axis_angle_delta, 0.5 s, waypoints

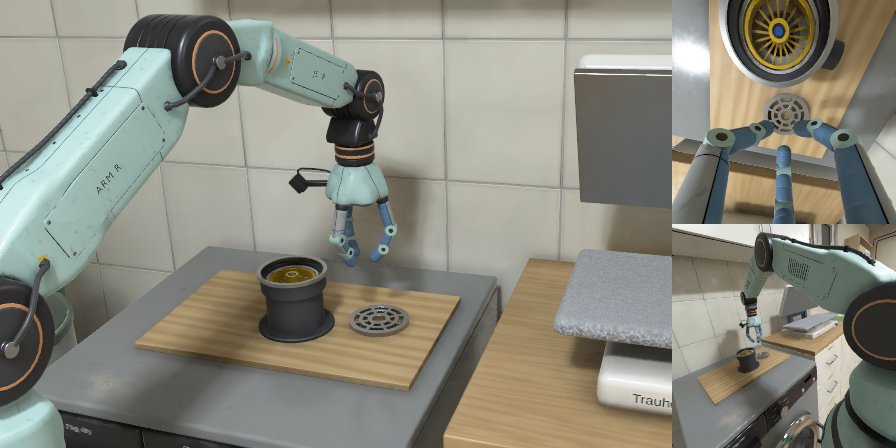R 627 -128 136, -1 1 -100, 97 -26 -1, 28, tips 0 -22 147, 19 11 146, -19 11 147. Base. Camera -528 -621 681, 85 39 -37, 39 -92 -7

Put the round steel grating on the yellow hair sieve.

position: 0.6 -1.9 -3.8; rotation: -0.03 0.00 -1.00 56.1; gripper: 2.7; thumb: 0.0 0.1 0.0; index: 0.0 0.0 0.0; middle: 0.0 -0.1 0.0
base: 0.0 0.0 0.0
